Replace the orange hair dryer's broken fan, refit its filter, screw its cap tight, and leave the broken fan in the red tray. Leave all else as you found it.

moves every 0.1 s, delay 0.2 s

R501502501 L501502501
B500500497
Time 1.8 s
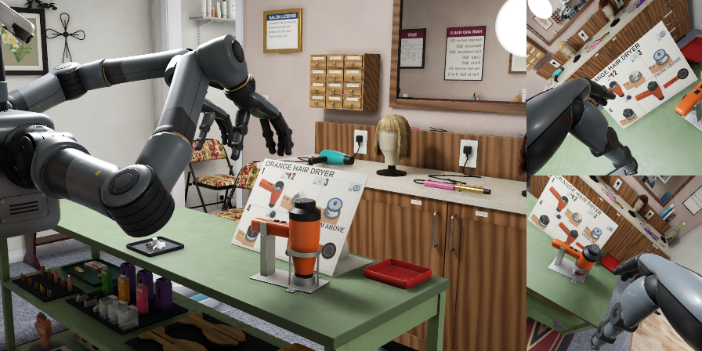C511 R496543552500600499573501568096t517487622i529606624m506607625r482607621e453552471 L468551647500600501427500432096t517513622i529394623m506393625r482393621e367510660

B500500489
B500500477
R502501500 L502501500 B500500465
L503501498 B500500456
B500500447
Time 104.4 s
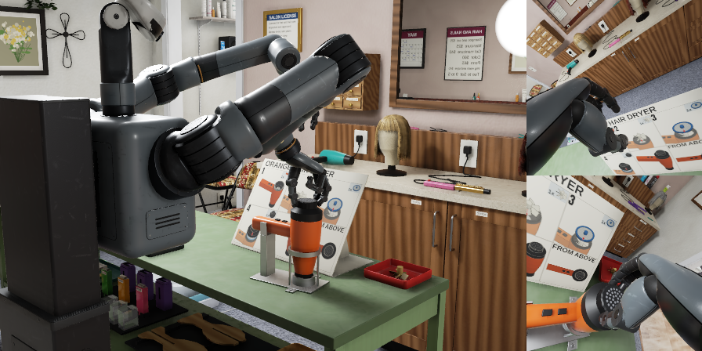C511 R529583608499600500600501505045t516515624i526576625m506577625r487542556e535499531 L532539663500600500450500413023t517481623i526426625m506456575r487460567e434512632

R500502501499534500500
R500502501499529500500
R500502501500524500500t509535491i499483496r500501500
R501502501500519500500
R501502501500512501500
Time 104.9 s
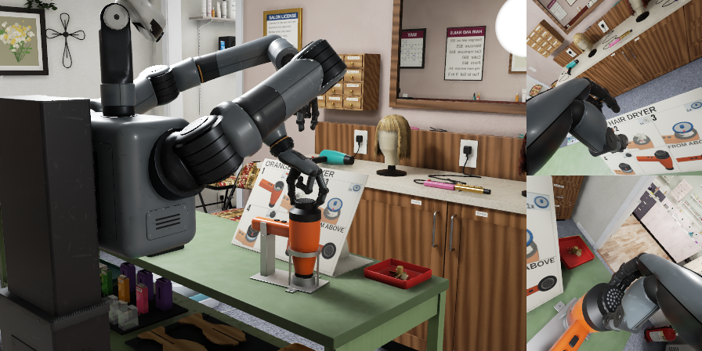C511 R529583608500600500587500451045t511515623i526574625m506578625r487542556e528502543 L532539663500600500450500413023t517481623i526426625m506456575r487460567e434512632

Rt512535490
hold
Rt514536490
Rt511527494i499488497m500486496
Rt504509499i500496499m500495499
R501501501t499500500i500501500m500501500
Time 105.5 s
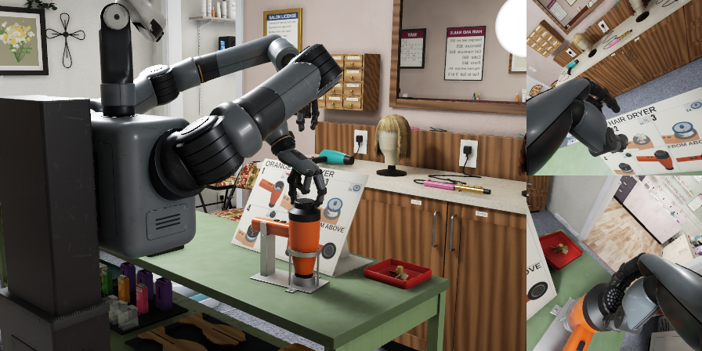C511 R529583608500600500580500440046t511514623i526574624m506578625r486543556e528503544 L532539663500600500450500413023t517481623i526426625m506456575r487460567e434512632

Rt500499500
Rt500499500i500502500m500502500
Rt501499500i500502500m500502500
R501501501t502495500i501506500m500506500r500499502
R501496501t505491500i501511500m500510500r500499505
R501490501t506486500i501515500m500514500r500497507
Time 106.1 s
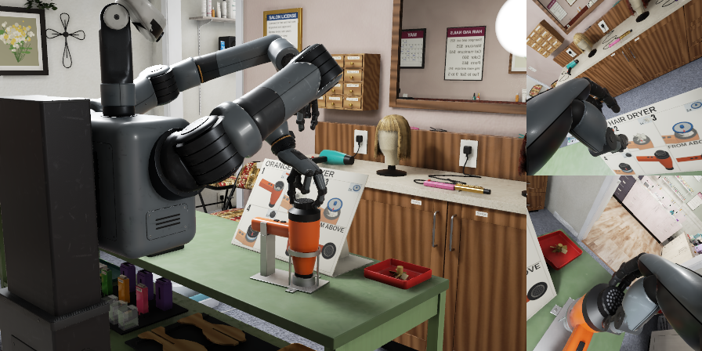C511 R529582608500600500579500439053t511510623i526578625m506582625r486543557e528503544 L532539663500600500450500413023t517481623i526426625m506456575r487460567e434512632

R502483500t504489500i501513500m500512500r500498507e496483490
R503477498t502495501m500506500r500499505e493476487
R509473490m500501500r500500503e494471479
R516473482t501501500e500473470
R521476475r500500501
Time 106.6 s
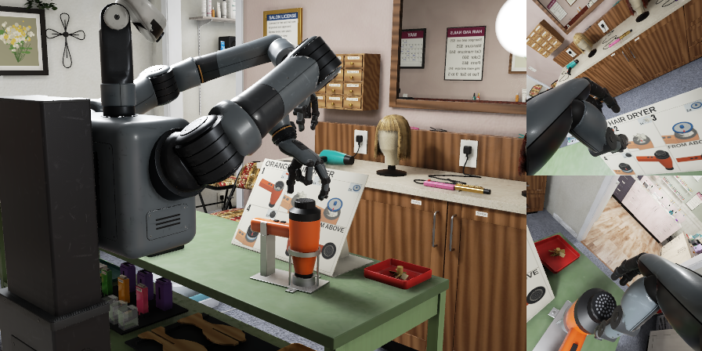C511 R530573607500600500579500439081t516497624i528594625m506596625r487540565e526496540 L532539663500600500450500413023t517481623i526426625m506456575r487460567e434512632

R523480471
R523485472
R519490477
R513494484499500499500
R509497491
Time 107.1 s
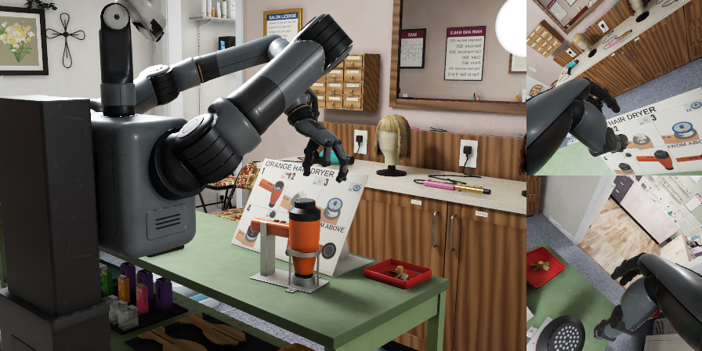C511 R541561592499600501579501439080t517498623i528595625m506595625r487540567e531490522 L532539663500600500450500414023t517481623i526426625m506456575r487460567e434512632

R505500497
hold
hold
hold
R501501501
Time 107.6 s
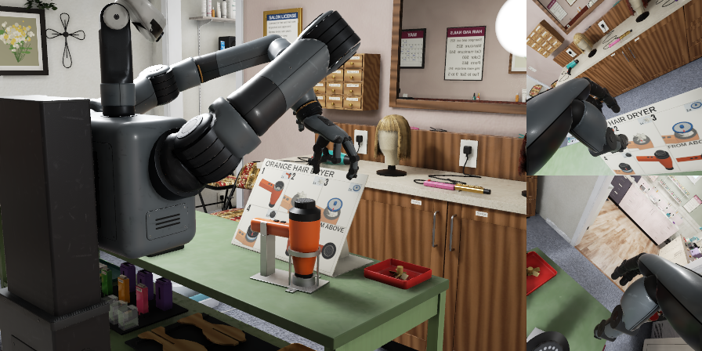C511 R543560588500600500579500439080t517498623i528595625m506595625r487540567e532490520 L532539663500600500450500413023t517481623i526426625m506456575r487460567e434512632

hold
hold
hold
hold
hold
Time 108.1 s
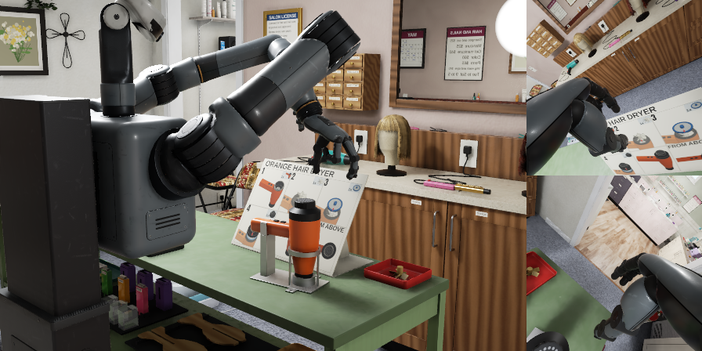C511 R543560588500600500579500439080t517498623i528595625m506595625r487540567e532490519 L532539663500600500450500413023t517481623i526426625m506456575r487460567e434512632

hold
hold
hold
hold
hold
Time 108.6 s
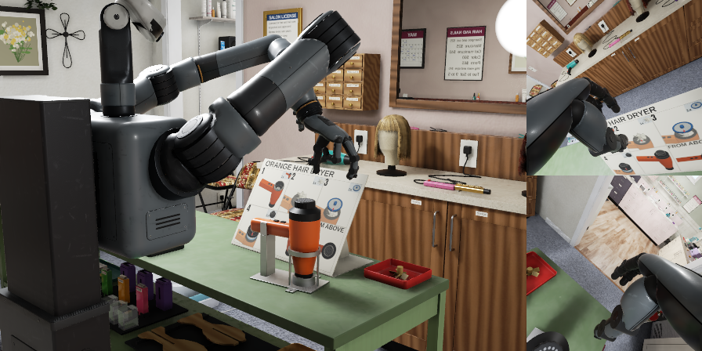C511 R543560588500600500579500439080t517498623i528595625m506595625r487540567e532490519 L532539663500600500450500413023t517481623i526426625m506456575r487460567e434512632

done
